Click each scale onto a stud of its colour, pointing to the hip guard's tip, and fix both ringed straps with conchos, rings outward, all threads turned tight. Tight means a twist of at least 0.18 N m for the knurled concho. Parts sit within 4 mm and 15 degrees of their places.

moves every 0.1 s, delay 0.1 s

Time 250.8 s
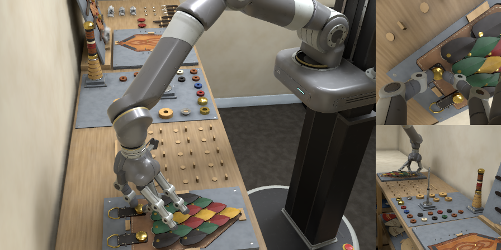C536 R470705440503600497575496434015t500479675i530620661m500518678r470622659e525580500

R501503501501554500500e513494484
R501503501500553500500i500502498r500498501
R501503501500553500500i500501499r500500499
R501503501500554499500r500499500
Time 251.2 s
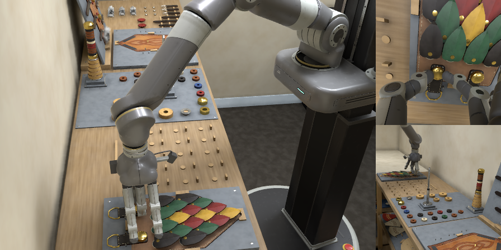C536 R470705440500600496504496400015t500479675i530618663m500518678r470617664e531578494

R501503500500555500500i500497502r500497502
R501503500500556500500r500496503
R501503500500556500500
R501503501500556500500i500497502
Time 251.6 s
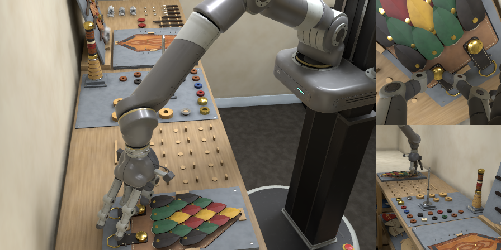C536 R470705440497600497429496430015t500479675i530616664m500518678r470614665e537577486

R501503501500556500500
R500503500500556500500
R500504500500557500500
R501504501500558500500
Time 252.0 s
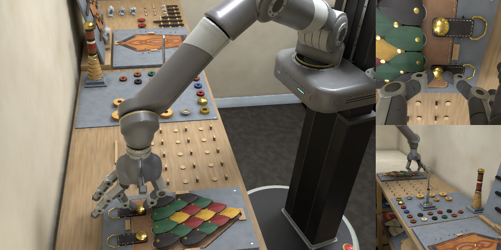C536 R470705440496600500400496507015t500479675i530613666m500518678r470613666e544580478

R501503501500559500500e515514478
R501504500501559499500
R501504500501558499500
R501504501500559500500
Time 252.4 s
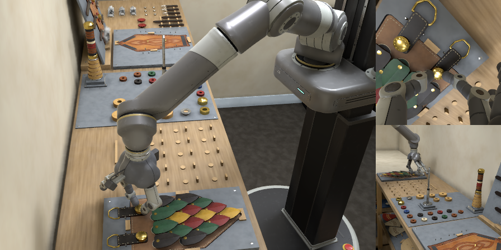C536 R470705440498600503443496582015t500479675i530613666m500518677r470613666e549586470

R501504501500559500500
R501503500500559500500
R501504500501559500500
R501504501501559500500
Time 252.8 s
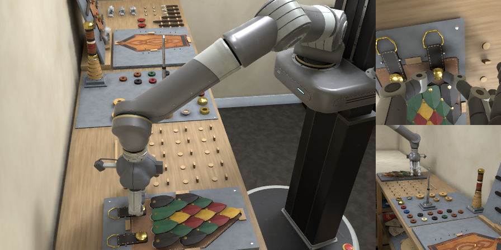C536 R470705440501600503528496596015t500479675i530613666m500517677r470613666e553592465

R501504500500558500500
R501504500500558499500
R501504501500558499500
R501504500500556500500
